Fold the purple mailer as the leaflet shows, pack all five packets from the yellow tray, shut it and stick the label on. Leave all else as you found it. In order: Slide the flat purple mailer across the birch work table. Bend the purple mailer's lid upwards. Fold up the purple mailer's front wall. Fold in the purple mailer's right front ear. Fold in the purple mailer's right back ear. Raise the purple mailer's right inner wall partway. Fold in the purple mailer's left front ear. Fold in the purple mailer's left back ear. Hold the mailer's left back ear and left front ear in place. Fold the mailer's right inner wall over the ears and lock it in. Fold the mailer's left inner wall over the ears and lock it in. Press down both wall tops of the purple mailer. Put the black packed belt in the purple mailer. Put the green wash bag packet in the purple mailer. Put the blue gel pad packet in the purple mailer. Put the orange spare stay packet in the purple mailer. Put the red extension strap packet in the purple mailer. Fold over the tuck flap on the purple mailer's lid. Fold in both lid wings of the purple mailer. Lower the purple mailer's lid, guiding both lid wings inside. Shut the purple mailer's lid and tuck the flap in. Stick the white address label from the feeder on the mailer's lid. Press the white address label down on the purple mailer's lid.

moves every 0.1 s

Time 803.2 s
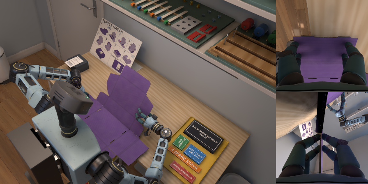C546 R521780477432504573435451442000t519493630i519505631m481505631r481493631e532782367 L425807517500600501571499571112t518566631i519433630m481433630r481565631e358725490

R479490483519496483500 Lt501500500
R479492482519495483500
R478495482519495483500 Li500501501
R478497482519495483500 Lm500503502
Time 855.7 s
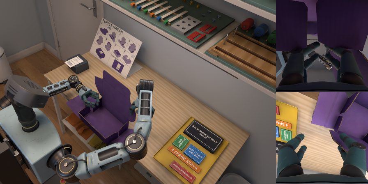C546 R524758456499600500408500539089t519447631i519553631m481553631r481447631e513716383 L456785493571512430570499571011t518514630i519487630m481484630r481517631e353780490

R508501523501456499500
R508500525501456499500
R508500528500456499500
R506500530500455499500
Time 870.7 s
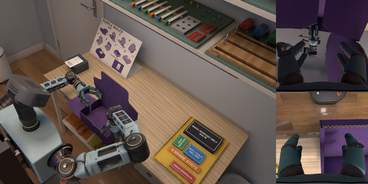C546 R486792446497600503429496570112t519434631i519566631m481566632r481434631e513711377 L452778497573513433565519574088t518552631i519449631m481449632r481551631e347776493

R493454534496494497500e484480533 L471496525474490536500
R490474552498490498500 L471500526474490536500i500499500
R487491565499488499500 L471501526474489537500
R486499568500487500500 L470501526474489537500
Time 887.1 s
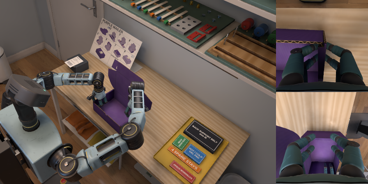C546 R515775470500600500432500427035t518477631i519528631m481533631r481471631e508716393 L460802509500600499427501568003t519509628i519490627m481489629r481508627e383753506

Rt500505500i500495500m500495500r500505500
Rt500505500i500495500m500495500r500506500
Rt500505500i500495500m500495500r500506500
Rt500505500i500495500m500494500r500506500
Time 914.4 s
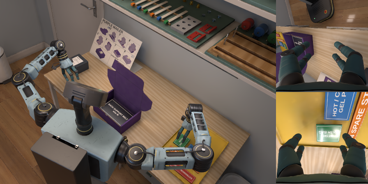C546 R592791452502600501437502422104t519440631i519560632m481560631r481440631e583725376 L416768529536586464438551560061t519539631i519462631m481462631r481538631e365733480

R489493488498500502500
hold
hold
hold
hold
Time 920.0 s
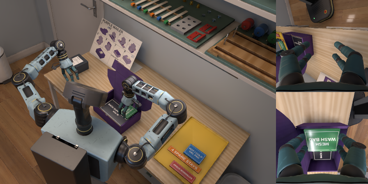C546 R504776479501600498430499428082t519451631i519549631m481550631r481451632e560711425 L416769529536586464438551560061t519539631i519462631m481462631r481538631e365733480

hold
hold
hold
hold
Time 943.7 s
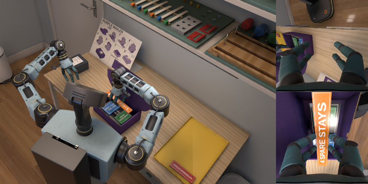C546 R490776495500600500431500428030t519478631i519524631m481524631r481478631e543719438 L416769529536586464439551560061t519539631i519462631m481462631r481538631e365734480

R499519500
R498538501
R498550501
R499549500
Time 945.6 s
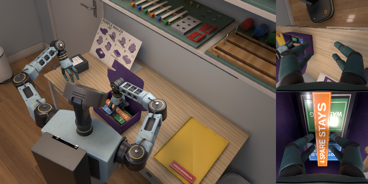C546 R490797496500600500431500428042t519471631i519530631m481530631r481471631e541729440 L416769529536586464438551560061t519539631i519462631m481462631r481538631e365734480

hold
Ri500501500m500501500
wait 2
R501473498t500496500i500504500m500504500r500496500
R504449495
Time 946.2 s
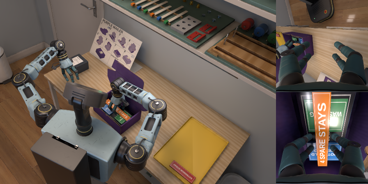C546 R490796496500600500431500428047t519468631i519532631m481532631r481468631e542729440 L416769529536586464438551560061t519539631i519462631m481462631r481538631e365734480

R517438482
R531445466
R546463450
R555479441499499500500
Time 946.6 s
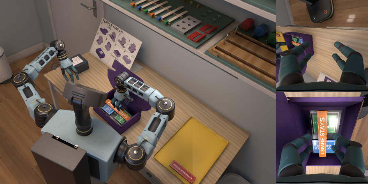C546 R497779488500600501431501428053t519465631i519535631m481535631r481465631e552720434 L416769529536586464439551560061t519539631i519462631m481462631r481538631e365734480

R560491436
R561496433
R561498432
R561498432
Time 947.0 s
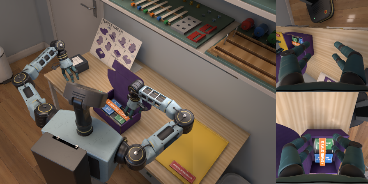C546 R514777472500600502431501427053t519465631i519535631m481535631r481465631e571719415 L416769529536586464439551560061t519539631i519462631m481462631r481538631e365734480

R561500432498499500500e536508417
R561502432e527510413
R561504432
R560506432
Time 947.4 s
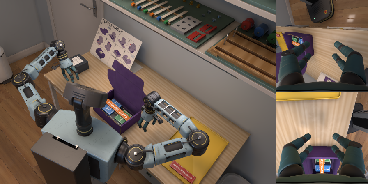C546 R536777450500600501432501427053t519465631i519535631m481535631r481465631e582722388 L416769529536586464439551560061t519539631i519462631m481462631r481538631e365734480

R560509432
R560512432499499499500
R559514432
R559515432
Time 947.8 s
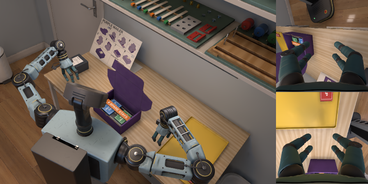C546 R553779433500600501432501427053t519465631i519535631m481535631r481465631e581730358 L416768529536586464439551560061t519539631i519462631m481462631r481538631e365734480

R559515432498499499500e461522424
R558516432e457521433
R559516432
R556515435
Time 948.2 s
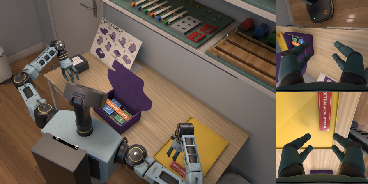C546 R575784412500600501433500426053t519465631i519535631m481535631r481465631e569736335 L416768529536586464439551560061t519539631i519462631m481462631r481538631e365734480

R541511451
R523506469
hold
R503501494
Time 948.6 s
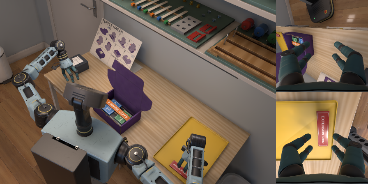C546 R585787400500600500433500426053t519465631i519535631m481535631r481465631e562738327 L416768529536586464438551560061t519539631i519462631m481462631r481538631e365734480

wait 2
R500500499
hold
R499500500
hold
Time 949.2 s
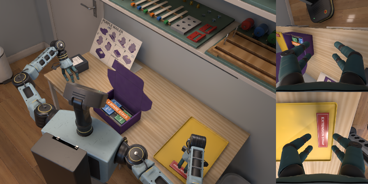C546 R585787400500600500433500426053t519465631i519535631m481535631r481465631e562738327 L416768529536586464438551560061t519539631i519462631m481462631r481538631e365734480

R499500500
hold
hold
R498518499
R497535498e498501498
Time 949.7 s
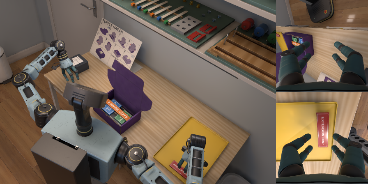C546 R585787400500600500433500426053t519465631i519535631m481535631r481465631e562738327 L416768529536586464438551560061t519539631i519462631m481462631r481538631e365734480

R497545498e499501499
R498544498501499500500e500503501
R499536498
R499528498
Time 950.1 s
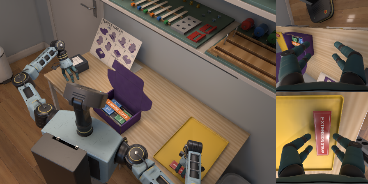C546 R585802400500600500433500425054t519465631i519535631m481535631r481465631e562738327 L416768529536586464438551560061t519539631i519462631m481462631r481538631e365734480

R499517498
R499509499500500500500
hold
hold
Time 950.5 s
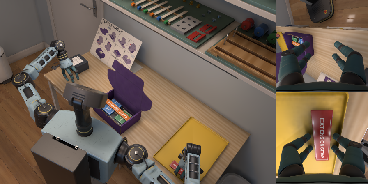C546 R585806399500600500434500425054t519465631i519535631m481535631r481465631e562738327 L416768529536586464438551560061t519539631i519462631m481462631r481538631e365734480

hold
Rt500505500i500495500m500495500r500505500
hold
Rt500505500
Rt500505500i500495500m500495500r500505500
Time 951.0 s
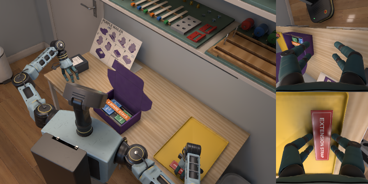C546 R584806400500600500434500425046t519470631i519532631m481532631r481467631e562738327 L416769529536586464438551560061t519539631i519462631m481462631r481538631e365734480

Rt500505500i500495500m500495500r500505500
Rt500505500i500495500m500495500r500505500
Rt500499500i500500499m500495500r500505500
Rm500500499r500505500
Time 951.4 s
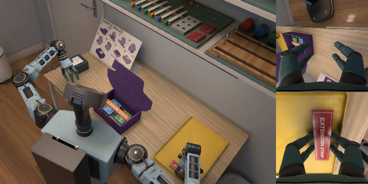C546 R584806400500600500434500425044t519471631i519531631m481530631r481471631e562738327 L416769529536586464438551560061t519539631i519462631m481462631r481538631e365734480

Rt500501500i500499500m500499500r500501500
Rt500505499i500493499m500494499r500506499
Rt500508499i500488499m500488498r500511498
Ri500489498
hold
Ri500490498
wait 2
R500492499
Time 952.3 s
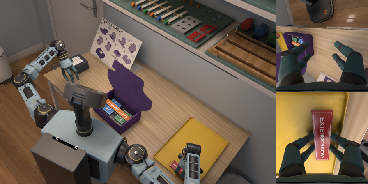C546 R584806400500600500434500425040t519473631i519529631m481529631r481472631e562738327 L416769529536586464438551560061t519539631i519462631m481462631r481538631e365734480

R499480500
R495458505
R488441513e507500507
R473441530500501500500e520498520
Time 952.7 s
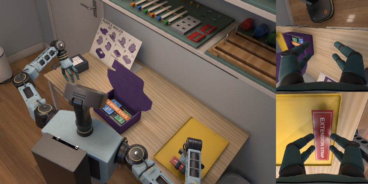C546 R583793402500600500433500425040t519473631i519529631m481529631r481473631e562738327 L416768529536586464438551560061t519539631i519462631m481462631r481538631e365734480

R460451547e534494536
R449463560e545486552
R443471566500501501500
R439476568500501501500
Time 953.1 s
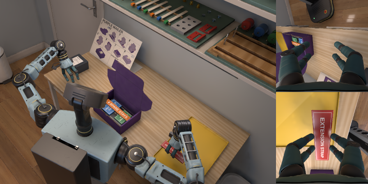C546 R570783417501600500433500426040t519473631i519529631m481529631r481473631e573735341 L416769529536586464438551560061t519539631i519462631m481462631r481538631e365734480

R437480568500502501500
R435484568e529471595
R434488568
R434492568
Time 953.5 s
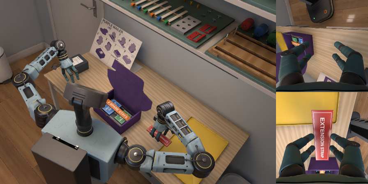C546 R548777440501600499431500427040t519473631i519529631m481529631r481473631e583727369 L416768529536586464438551560061t519539631i519462631m481462631r481538631e365734480

R433496568
R432498568
R431499567
R431499567
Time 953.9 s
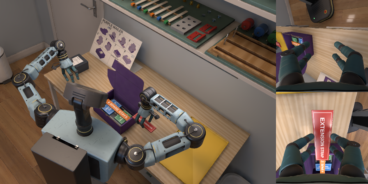C546 R529776458501600498431499427040t519473631i519529631m481529631r481473631e578720400 L416769529536586464438551560061t519539631i519462631m481462631r481538631e365734480

R431500567502501501500e453492584
R431500567e446495577
R432500567e438497571
R432500567
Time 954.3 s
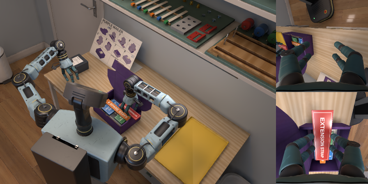C546 R505776481501600498431499428040t519473631i519529631m481529631r481473631e562718425 L416769529536586464438551560061t519539631i519462631m481462631r481538631e365734480

R436500563
R452500546
R471499525
hold
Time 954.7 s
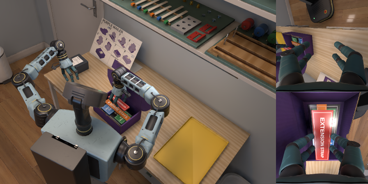C546 R491776495500600499431499428040t519473631i519529631m481529631r481473631e543719438 L416769530536586464438551560061t519539631i519462631m481462631r481538631e365734480

R496499502
hold
hold
R500518499
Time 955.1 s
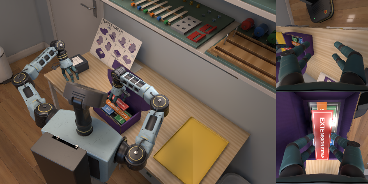C546 R490776495500600500431500428040t519473631i519529631m481529631r481473631e542719439 L416769529536586464439551560061t519539631i519462631m481462631r481538631e365734480

R501535499
R501545498
R501543498
R500536498
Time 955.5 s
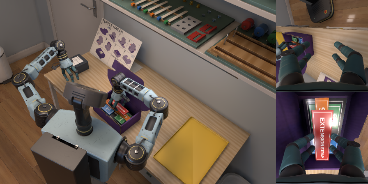C546 R490789495500600500431500428040t519473631i519529631m481529631r481473631e542724439 L416769529536586464438551560061t519539631i519462631m481462631r481538631e365734480

R500528499
R500518498
hold
hold
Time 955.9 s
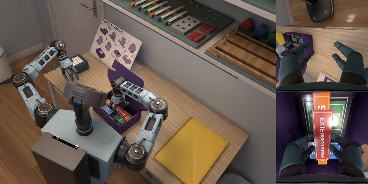C546 R490795495500600500431500428040t519473631i519529631m481529631r481473631e542728440 L416769529536586464438551560061t519539631i519462631m481462631r481538631e365734480

hold
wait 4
R501499498
hold
hold
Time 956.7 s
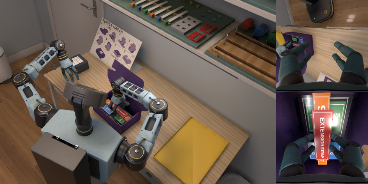C546 R490795495500600500431500428040t519473631i519529631m481529631r481473631e542728440 L416769529536586464439551560061t519539631i519462631m481462631r481538631e365734480

hold
Rt500505499i500492499m500492499r500507499
Rt500502500i500497500m500497500r500502500
Rt500499500i500501500m500501500r500499500
Rt500497500i500503500m500503500r500497500
Rt500495500i500505500m500505500r500495500
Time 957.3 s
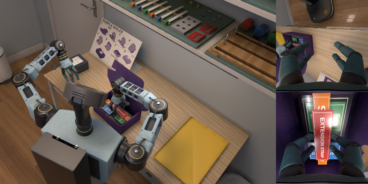C546 R490795495500600500431500428043t519472631i519530631m481530631r481471631e543728440 L416769529536586464439551560061t519539631i519462631m481462631r481538631e365734480

Rt500492500i500507500m500507500r500493500
Rt500494500i500504500m500504500
hold
Rr500499500
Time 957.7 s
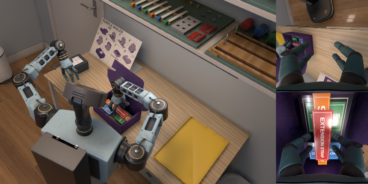C546 R490795495500600500431500428055t519464631i519536631m481536631r481465631e543728440 L416769529536586464438551560061t519539631i519462631m481462631r481538631e365734480

hold
hold
R502472497500501500500t500498500i500502500m500503500r500497500
R505446493500504501500
R516433478499514504500m500502500
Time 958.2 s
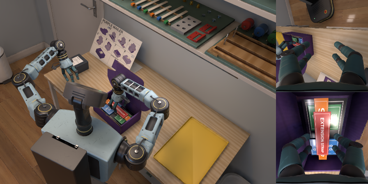C546 R491786494499600500429500430058t519463631i519537631m481537631r481463631e543725439 L416769529536586464439551560061t519539631i519462631m481462631r481538631e365734480

R528438461498525507500
R540450446497535510500
R546460437496540511500
R549467433495543512500
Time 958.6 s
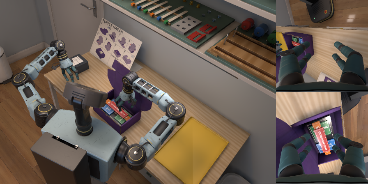C546 R503771479489599500409491459059t519462631i519538631m481538631r481462631e560718427 L416769529536586464439551560061t519539631i519462631m481462631r481538631e365734480

R549470431494544512500
R549471431494545513500e548499413
R546472434495543512500
R533480450496532509500
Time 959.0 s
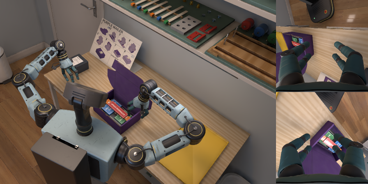C546 R518762460477597504403477504059t519462631i519538631m481538631r481462631e577717402 L416769529536586464439551560061t519539631i519462631m481462631r481538631e365734480

R519489470
hold
hold
hold
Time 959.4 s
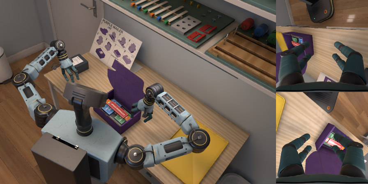C546 R521760455475597505404475515059t519462631i519538631m481538631r481462631e580718392 L416769529536586464438551560061t519539631i519462631m481462631r481538631e365734480

hold
hold
hold
B500503497
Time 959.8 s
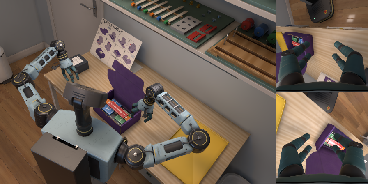C546 R521760455475597504404475515059t519462631i519538631m481538631r481462631e580718392 L416768529536586464438551560061t519539631i519462631m481462631r481538631e365734480

B499512489
B498525477
R497499499500500500500 B497538466
B496548456
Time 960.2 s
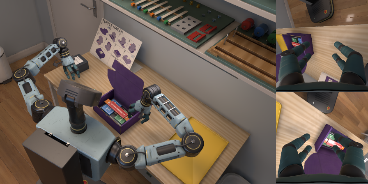C546 R518760454475597506406474521059t519462631i519538631m481538631r481462631e572718388 L417768534534586462442550564061t519539631i519462631m481462631r481538631e362734488

B496555450
R499499500 B497559446
B497559446
B497556448
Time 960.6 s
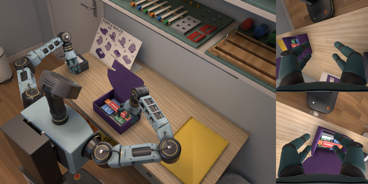C546 R502760453476597510411474537059t519462631i519538631m481538631r481462631e549718379 L417769550527586457454551573061t519539631i519462631m481462631r481538631e357734511

B497549454
B497540463
B497528474
B498515486
